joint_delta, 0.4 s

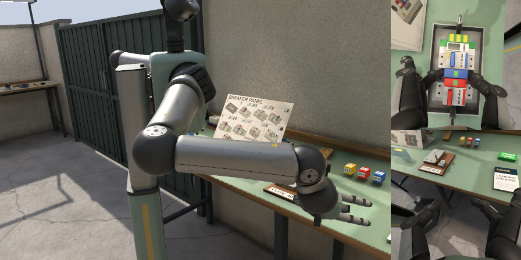R joints 112 119 -117 104 -63 39 118, 351 -479 150, 47 67 -58, 82 -58 -1, 58, tips 0 -38 145, 23 103 129, 0 37 146, -23 103 129. L joints 78 142 -110 128 -55 19 104, 125 457 79, 26 -40 -88, -86 -51 -2, 37, tips 0 28 144, 23 -87 142, 0 -26 146, -23 -77 145. Torso joints 795. Base. Camera -63 -1149 603, 14 95 -29, 98 -16 -6

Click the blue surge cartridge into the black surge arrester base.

R500500502501498500501501t500499500i500500500m500500500r500500500 L490494494497515499500485t500469487i500498499m500546475r500500500 T499 B500500500
